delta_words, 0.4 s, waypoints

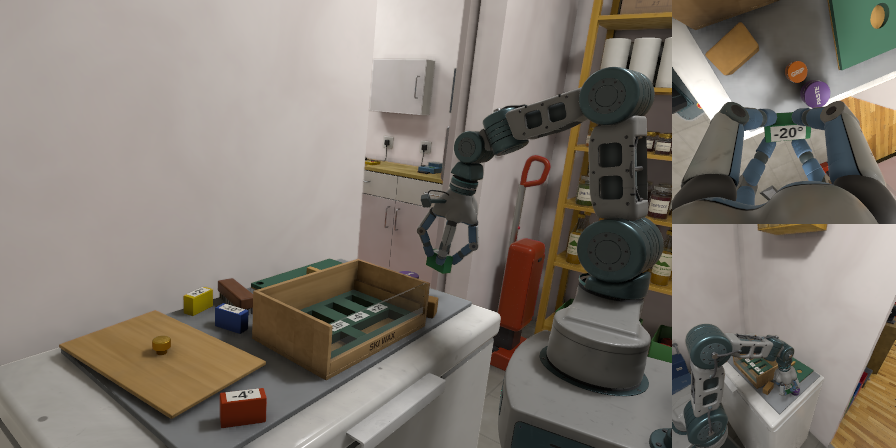R 274 347 1120, -14 98 12, 28 -8 96, 36, tips 0 -27 157, 28 0 157, 0 29 157, -30 0 157. Base. Camera 465, 2 25 97, 100 -6 0

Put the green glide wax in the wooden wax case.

R left 60 up 50 near 50 tipaway 7 ccw 4 tipleft 3 close 14t500513495i483500493m500482493r518500492 B501500500
